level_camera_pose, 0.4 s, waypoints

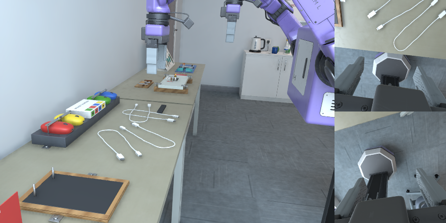R 247 63 1168, 0 100 0, 23 0 97, 94. L -26 141 880, 0 100 0, 23 0 97, 94. Base. Camera 413, 1 30 95, 100 -4 0
R562516542500600500523500597094 L494535470500600500523500597094 B500500500

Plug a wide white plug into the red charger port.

B611498475
